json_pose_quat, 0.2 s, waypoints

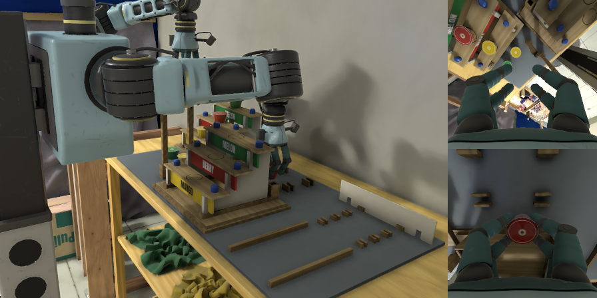R 539 -48 68, 1 0 -100, -1 -100 0, 25, tips 19 -21 131, 19 20 131, -19 21 131, -19 -21 131. L 403 209 299, 0 0 -100, -77 -64 0, 30, tips 18 23 131, 19 -23 131, -19 -23 131, -19 23 131. Base. Camera -164 -862 477, 53 79 -31, 84 -55 3
{"right": {"position": [0.539, -0.048, 0.068], "rotation": [0.000, 1.000, -0.005, 0.004], "gripper": 0.025, "thumb": [0.019, -0.021, 0.131], "index": [0.019, 0.020, 0.131], "middle": [-0.019, 0.021, 0.131], "ring": [-0.019, -0.021, 0.131]}, "left": {"position": [0.403, 0.209, 0.299], "rotation": [0.000, -0.905, 0.425, 0.000], "gripper": 0.030, "thumb": [0.018, 0.023, 0.131], "index": [0.019, -0.023, 0.131], "middle": [-0.019, -0.023, 0.131], "ring": [-0.019, 0.023, 0.131]}, "base": [0.000, 0.000, 0.000]}

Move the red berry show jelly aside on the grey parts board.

{"right": {"position": [0.544, -0.157, 0.066], "rotation": [0.000, 1.000, -0.004, 0.002], "gripper": 0.010, "thumb": [0.019, -0.016, 0.129], "index": [0.019, 0.014, 0.129], "middle": [-0.019, 0.016, 0.129], "ring": [-0.019, -0.014, 0.129]}, "left": {"position": [0.403, 0.209, 0.300]}, "base": [0.000, -0.001, 0.000]}
